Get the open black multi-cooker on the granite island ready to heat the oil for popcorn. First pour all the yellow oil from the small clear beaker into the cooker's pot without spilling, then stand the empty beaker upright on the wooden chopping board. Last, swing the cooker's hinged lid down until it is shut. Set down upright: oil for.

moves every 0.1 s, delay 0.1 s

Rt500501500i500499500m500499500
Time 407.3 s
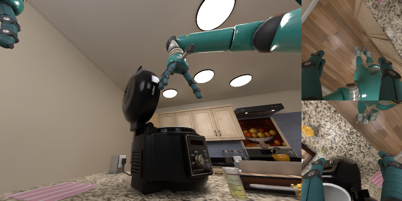C472 R527453318500600501410500457126t500425646i512574647m488574647e589426290 L417453270501600500590499543126t500575645i512426647m488426647e389431211

R502502501500497499500t500509500i500491500m500491500
R505505503501491496500t500512500i500488500m500488500
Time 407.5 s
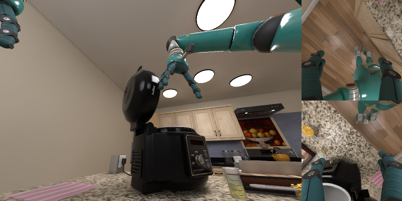C472 R527453318500600501410500456126t500426646i512573647m488573647e589426290 L417453270501600500590499543126t500575645i512426647m488426647e389431211

R510509507502483493500t500511500i500489500m500489500
R515514510502474489500t500508499i500490499m500490499
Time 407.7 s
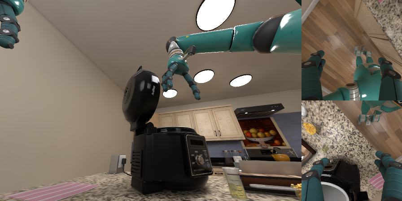C472 R529454319503600502414504449112t500435646i512564647m488564647e589426290 L417453270501600500590499543126t500575645i512426647m488426647e389431211

R519518512503468486500t500507500i500489500m500489500
R520520512503466486500t500506500i500489500m500489500
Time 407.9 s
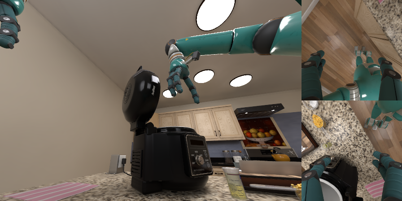C472 R533457321512599505428512432102t500439646i512558647m488558647e589427291 L417453270501600500590499543126t500575645i512426647m488426647e389431211

R521521512503466485500t500506500i500488500m500488500e512512508
R521522512504465485500t500507500i500489500m500489500
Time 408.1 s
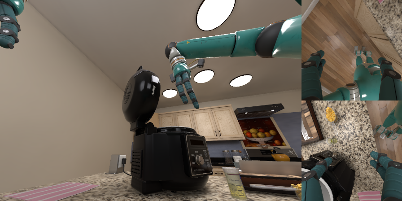C472 R537462324520597512449521416091t500443646i512551647m488551647e591429292 L417453270501600500590499543126t500575645i512426647m488426647e389431211

R521523513504465485500t500508500i500496500m500496500
R522523512503465485500t500508500i500496500m500496500e520512500
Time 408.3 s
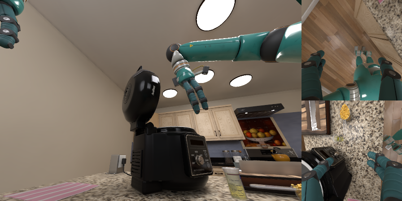C472 R542467327527594521476528407081t500447646i512545647m488545647e594432294 L417453270501600500590499543126t500575645i512426647m488426647e389431211

R522524512503465485500t500508500e523513497
R521525512503465486500t500501500i500495500m500495500e526517496
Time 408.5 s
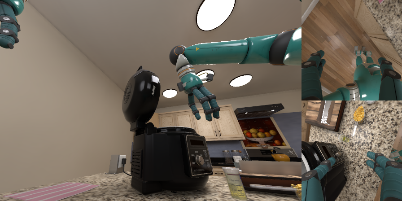C472 R547472330531590531504531405075t500452646i512544647m488544647e598435294 L417453270501600500590499543126t500575645i512426647m488426647e389431211

R522526512503465485500t500512499i500486498m500486498
R522526512503465485500t500503500i500499500m500499500
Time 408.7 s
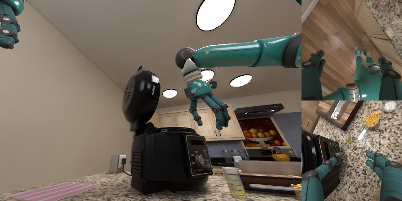C472 R552477333531586541532531411070t500454646i512541647m488541647e604438293 L417453270501600500590499543126t500575645i512426647m488426647e389431211

R522527512503465485500t500510499i500495499m500495499
R523529512503465485500t500497500i500507501m500507501
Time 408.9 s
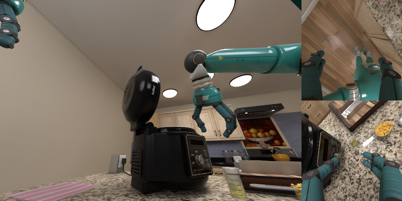C472 R556483336528581551558528423060t500459646i512536646m488536646e611445294 L417453270501600500590499543126t500575645i512426647m488426647e389431211

R523529512503465485500
R523529512503465485500t500496500e535575492
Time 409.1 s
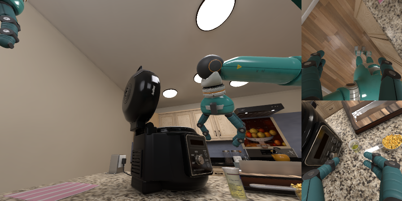C472 R561489339523577560578522442061t500460645i512538646m488538646e619457294 L417453270501600500590499543126t500575645i512426647m488426647e389431211

R522529512503466486500e531573480
R522528511503469486500e527567470
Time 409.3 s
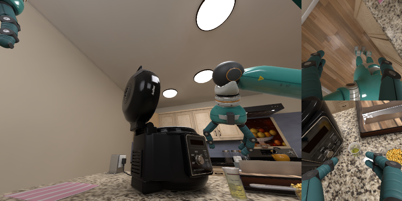C472 R566496342514573566593514465067t500457645i512541647m488541647e626473293 L417453270501600500590499543126t500575645i512426647m488426647e389431211

R518522509503475489500e518553470
R512515506502483492500
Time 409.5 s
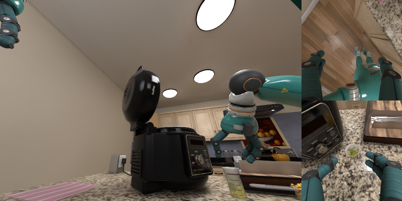C472 R570501344506571570599505486067t500457645i512542647m488542647e632488287 L417453270501600500590499543126t500575645i512426647m488426647e389431211

R506508503502490495500
R501503501501496498500
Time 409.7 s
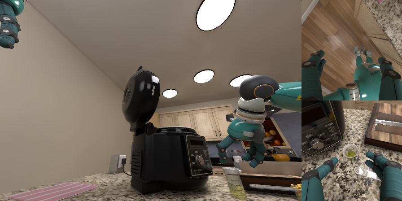C472 R572504345502570572600501497067t500457645i512542647m488542647e634496282 L417453270501600500590499543126t500575645i512426647m488426647e389431211

hold
R500500500
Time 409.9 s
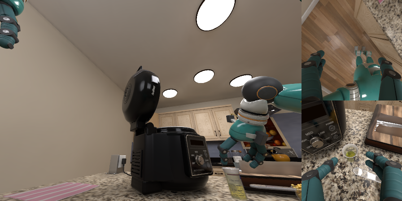C472 R572504346501569572600500499067t500457645i512542647m488542647e635498280 L417453270501600500590499543126t500575645i512426647m488426647e389431211

hold
R499503502
R497508506
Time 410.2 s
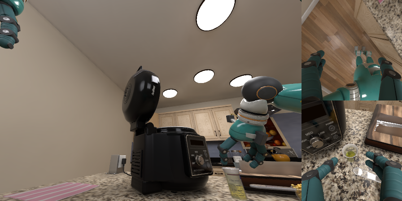C472 R572504346501569572600500499067t500457645i512542647m488542647e635498280 L417453270501600500590499543126t500575645i512426647m488426647e389431211

R496515510
R497521514
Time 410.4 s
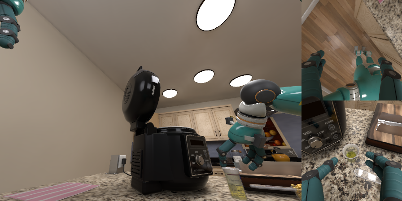C472 R572507347501569572600500499067t500457645i512542647m488542647e634498281 L417453270501600500590499543126t500575645i512426647m488426647e389431211

R498525515
R500524514
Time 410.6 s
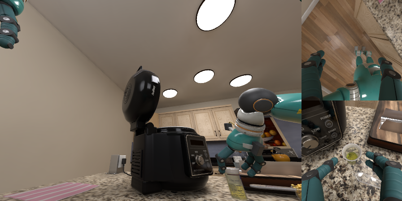C472 R571512351501569572600500499067t500457645i512542647m488542647e634498280 L417453270501600500590499543126t500575645i512426647m488426647e389431211

R500520511
R500514507
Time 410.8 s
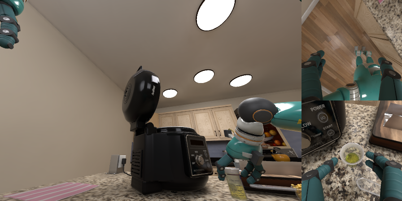C472 R571517354501569572600500499067t500457645i512542647m488542647e634499280 L417453270501600500590499543126t500575645i512426647m488426647e389431211

R500507504
hold
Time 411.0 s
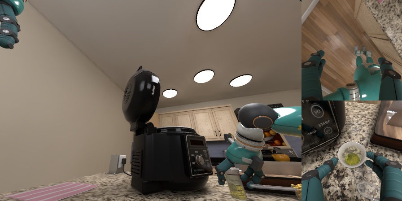C472 R571519355501569572600500499067t500457645i512542647m488542647e634500280 L417453270501600500590499543126t500575645i512426647m488426647e389431211

hold
Rt500501500i500499500m500499500
Rt500505500i500495500m500495500
hold
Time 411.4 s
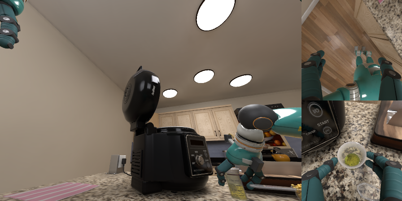C472 R571520355501569572600500499067t500457645i512542647m488542647e634500280 L417453270501600500590499543126t500575645i512426647m488426647e389431211

Rt500505500i500495500m500495500
Rt500505500i500495500m500495500
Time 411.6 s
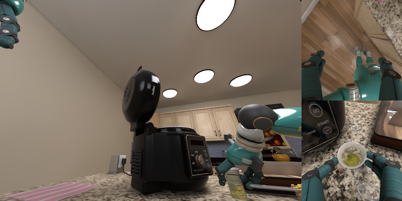C472 R571520355501569572600500499061t500461645i512539647m488539647e634500280 L417453270501600500590499543126t500575645i512426647m488426647e389431211

Rt500505500i500495500m500495500
Rt500505500i500495500m500495500
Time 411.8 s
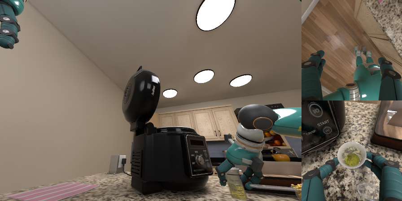C472 R571520355501569572600500499056t500463645i512536647m488536647e634500280 L417453270501600500590499543126t500575645i512426647m488426647e389431211

Rt500505500i500495500m500495500
Rt500505500i500494500m500494500
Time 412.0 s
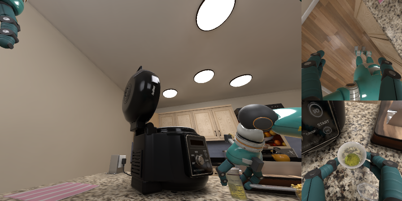C472 R571520355501569572600500499050t500466645i512534647m488534647e634500280 L417453270501600500590499543126t500575645i512426647m488426647e389431211

Rt500505500i500494500m500494500
Rt500505500i500494500m500494500
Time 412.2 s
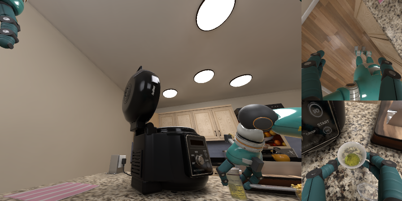C472 R571520355501569572600500499045t500469645i512531647m488531647e634500280 L417453270501600500590499543126t500575645i512426647m488426647e389431211

Rt500505500i500494500m500494500
Rt500501500i500498500m500499500
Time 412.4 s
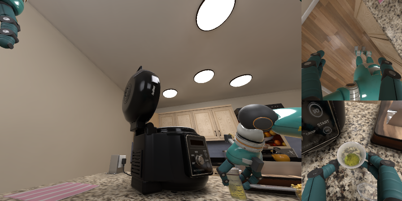C472 R571520355501569572600500499039t500471645i512527647m488528647e634500280 L417453270501600500590499543126t500575645i512426647m488426647e389431211

Rt500505498i500496498m500495498
Rt500511496i500492497m500491497
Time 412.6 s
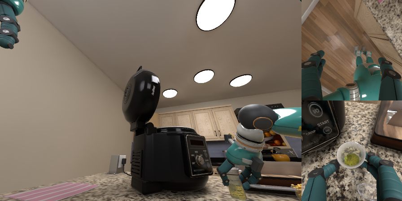C472 R571519355501569572600500499038t500472646i512526647m488527647e634500280 L417453270501600500590499543126t500575645i512426647m488426647e389431211

R500501500t500515495i500489496m500488496
Rm500489497
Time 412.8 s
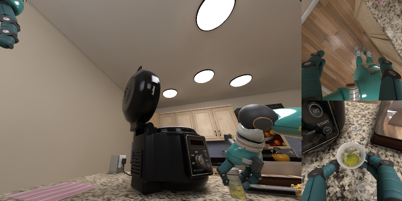C472 R571520355501569572600500499036t500472645i512526646m488526647e634500280 L417453270501600500590499543126t500575645i512426647m488426647e389431211

hold
hold
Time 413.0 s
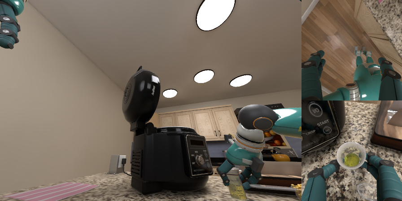C472 R571520355501569572600500499035t500473645i512525646m488526646e634500280 L417453270501600500590499543126t500575645i512426647m488426647e389431211

R500492500500499500500
R501482499499498499500
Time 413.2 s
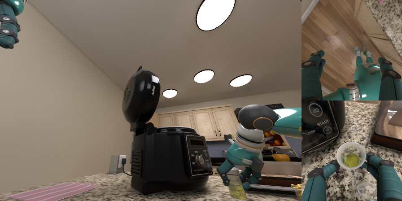C472 R571520355501569572600500499035t500473645i512525646m488526646e635500280 L417453270501600500590499543126t500575645i512426647m488426647e389431211

R502468498500497498500
R503457497500496497500
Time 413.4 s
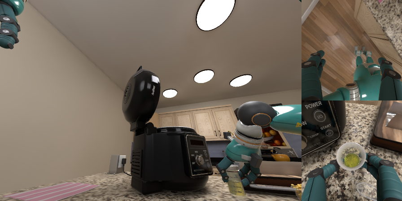C472 R571516355500570572600499500035t500473645i512525646m488526646e634499280 L417453270501600500590499543126t500575645i512426647m488426647e389431211

R503449497500494497500
R503446499499493497500
